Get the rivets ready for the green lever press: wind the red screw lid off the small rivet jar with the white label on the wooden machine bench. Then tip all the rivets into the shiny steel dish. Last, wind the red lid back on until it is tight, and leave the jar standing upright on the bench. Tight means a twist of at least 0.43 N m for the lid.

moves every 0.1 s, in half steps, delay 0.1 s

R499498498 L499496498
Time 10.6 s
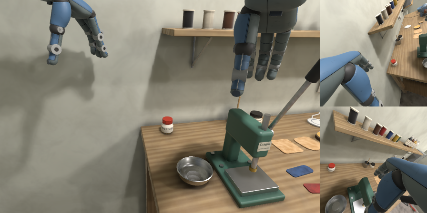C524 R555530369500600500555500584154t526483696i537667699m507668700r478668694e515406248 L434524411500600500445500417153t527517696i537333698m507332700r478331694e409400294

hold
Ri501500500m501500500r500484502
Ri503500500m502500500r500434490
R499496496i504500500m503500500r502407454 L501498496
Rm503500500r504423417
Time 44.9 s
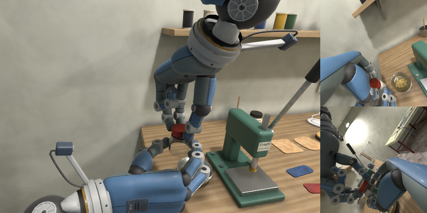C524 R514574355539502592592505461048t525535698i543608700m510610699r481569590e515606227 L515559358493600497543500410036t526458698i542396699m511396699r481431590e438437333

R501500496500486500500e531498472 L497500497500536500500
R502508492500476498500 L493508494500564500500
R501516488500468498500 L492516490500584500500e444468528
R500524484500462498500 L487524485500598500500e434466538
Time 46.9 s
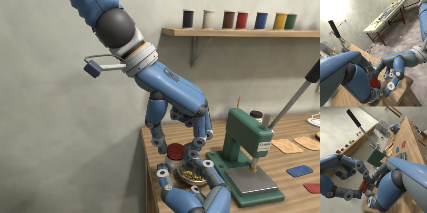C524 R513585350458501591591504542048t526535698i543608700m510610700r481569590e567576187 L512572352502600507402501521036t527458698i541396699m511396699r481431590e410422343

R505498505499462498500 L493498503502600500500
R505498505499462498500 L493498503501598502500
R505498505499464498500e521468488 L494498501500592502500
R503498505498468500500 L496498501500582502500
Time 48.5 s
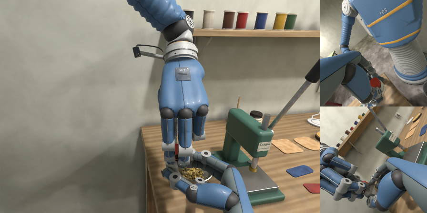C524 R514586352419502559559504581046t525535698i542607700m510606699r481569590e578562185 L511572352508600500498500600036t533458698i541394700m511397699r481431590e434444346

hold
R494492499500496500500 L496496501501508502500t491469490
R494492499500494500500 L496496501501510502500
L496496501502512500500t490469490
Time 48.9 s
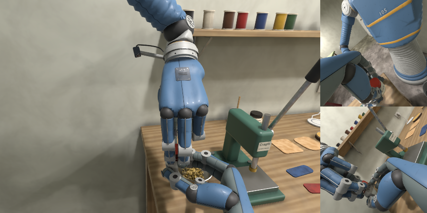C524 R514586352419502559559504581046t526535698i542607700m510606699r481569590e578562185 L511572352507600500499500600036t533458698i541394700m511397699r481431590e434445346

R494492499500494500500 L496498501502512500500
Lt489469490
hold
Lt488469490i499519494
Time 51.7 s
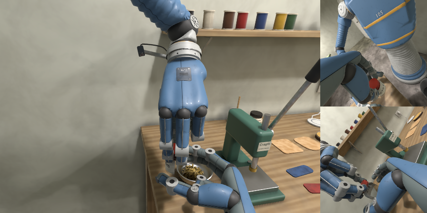C524 R514586352418502558558505581105t526509698i542640700m511640700r481564606e579560187 L511572353507600500505500600036t521458697i541397699m512394700r481431590e435446345

hold
hold
R499494496500498498500
R509494486500496498500
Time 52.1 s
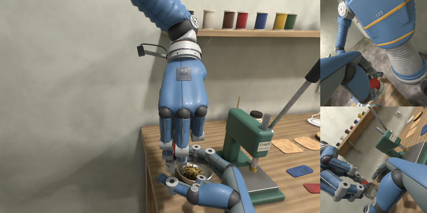C524 R514586352418502558558505581104t526510698i542640700m511640700r481564606e579560187 L511572353507600500505500600036t524458698i541397699m512395700r481431590e435446345

R527492473 L496500509498492500500
R546494461 L497502530498480500500
R558494454e533428483 L497508557500462500500t507469491i497516495
R560492454e527434480 L495514585500444500500
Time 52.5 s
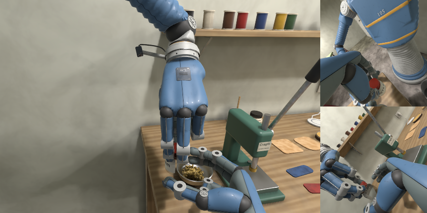C524 R520586348418502557557504582104t526510698i542640700m511640700r481564606e583552186 L511572355507600500499500600036t524458698i541397699m512395700r481431590e435446346

R554480451e523436472 L495518603500430498500
R548460443e521430462 L494520614500424498500
R541446440e517428453 L496518616500422498500
R532438440 L496518616502422499500
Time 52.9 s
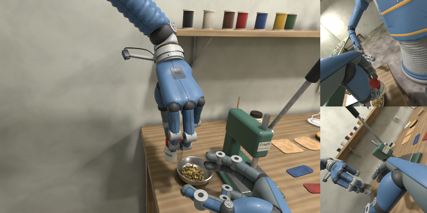C524 R529583339418503557557504582104t526510698i542640700m511640700r481564606e587542180 L511576372505600502462500593036t526458698i541396699m512396700r481431590e429448353

R524444450 L498518616502420499500
R515454460 L497520618505420497500
R508468475 L497520618503420497500e480514524
R501480486 L497518618503422497500
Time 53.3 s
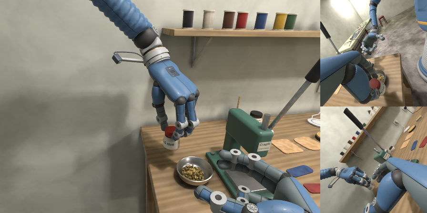C524 R534575331418503557557505582104t526510698i542640700m511640700r481564606e588531171 L511580391503600504426500567036t526458698i541396699m512396700r481431590e422449359

L495518618504422499500
R497494497 L497518618504422499500
L498518616504420499500
L497518618504420499500
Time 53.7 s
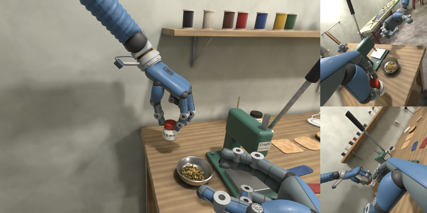C524 R534573330418503557557504582104t526510698i542640700m511640700r481564606e589529169 L511583410501600504404500528036t526458698i541396699m512396700r481431590e420450361

L498518616504420499500
L497518618506422499500e548534487
L499516611506426499500
L499516600506434499500
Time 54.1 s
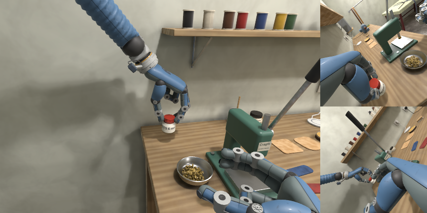C524 R534573330418503556557504582104t526510698i542640700m511640700r481564606e589529169 L511587429498600504401499484036t526458698i541396699m512396700r481431590e423452361

L498522578506446499500
L498536551506464499500
L498546526
L498546510
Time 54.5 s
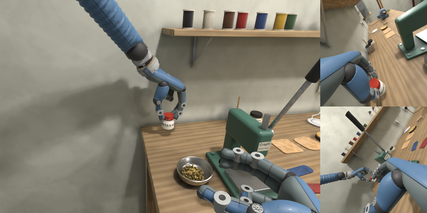C524 R534573330417503556557504582104t526510698i542640700m511640700r481564606e589529169 L511592442497600504410499456036t526458698i541396699m512396700r481431590e430458358

L497538503504498499500t506468491m499514494
L498528500
L498518500
L497512497
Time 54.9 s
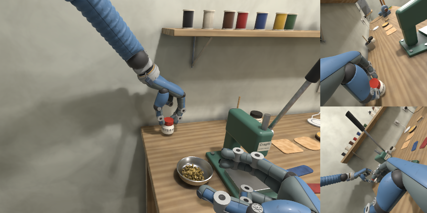C524 R534573330417503556556504582104t526510698i542640700m511640700r481564606e589529169 L511599443497600505411499455036t527458698i541396700m511396699r481431590e431463360

L496506499
hold
hold
Lt503476494i498512496m500510496
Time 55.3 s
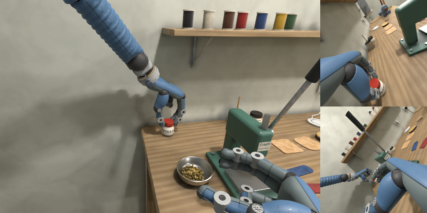C524 R534573330417503556556504582104t526510698i542640700m511640700r481564606e589529169 L511600443497600506411500455036t527458698i541396700m511396699r481431590e430464361

Lt501492499i499504499m500504499
Lt500501500i500499500m500499500
Lt500502500i500498500m500498500
Lt500502500i500497500m500497500
Lt501503500i500496500m500496500
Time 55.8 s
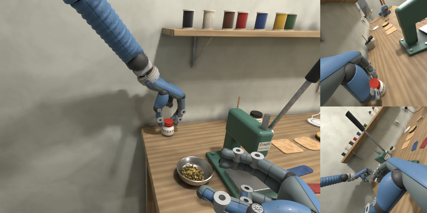C524 R534573330417503556556504582104t526510698i542640700m511640700r481564606e589529169 L511600443497600506411500455041t527461698i541394700m511395699r481431590e430464361

Lt500511499i500487500m500486500r500503507
Lt500517499i500480500m500479500r500505510
Lt499522500i501476500m500475500r500503512
Lt500517500i501482500m500482500r500501509
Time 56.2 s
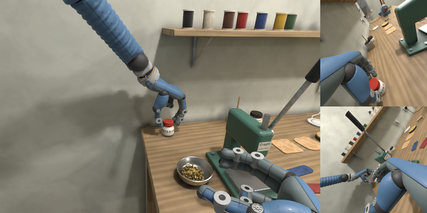C524 R534573330417503556556504582104t526510698i542640700m511640700r481564606e589529169 L511600443497600506411500455065t527472698i541381700m511380699r482434596e430464361

Lr500500506
hold
Lt500501500r500500502
hold
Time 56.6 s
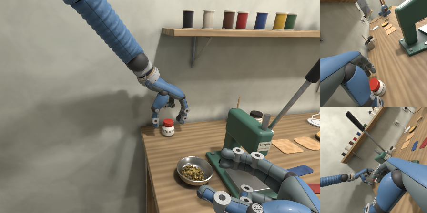C524 R534573330417503556556504582104t526510698i542640700m511640700r481564606e589529169 L511600443497600506411500455100t527488698i542363700m511362699r482435606e430464361

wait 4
L496496499
L496486499
L494470499
L492444498e520484476
R496496499 L487422495e515466469
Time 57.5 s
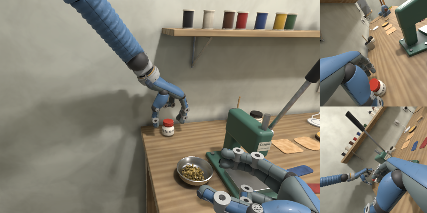C524 R534573330417503556556504582104t526510698i542640700m511640700r481564606e589529169 L511599443497600506411500455100t526488698i542363700m511362699r482435607e430463361

L459412480
L428414467
L398428452
L385440445
